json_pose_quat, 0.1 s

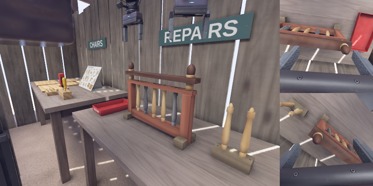R 487 -267 486, 0 0 -100, -66 75 1, 110. L 507 65 511, 0 0 -100, 2 100 0, 110. Base. Camera -38 -539 406, 68 69 -25, 71 -71 0
{"right": {"position": [0.487, -0.267, 0.486], "rotation": [0.001, 0.351, -0.936, -0.003], "gripper": 0.110}, "left": {"position": [0.507, 0.065, 0.511], "rotation": [0.001, -0.012, -1.000, -0.002], "gripper": 0.110}, "base": [0.000, 0.000, 0.000]}

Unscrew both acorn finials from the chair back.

{"right": {"position": [0.490, -0.266, 0.485], "rotation": [0.001, 0.345, -0.939, -0.003], "gripper": 0.070}, "left": {"position": [0.510, 0.069, 0.509], "rotation": [0.001, -0.150, -0.989, -0.002], "gripper": 0.070}}
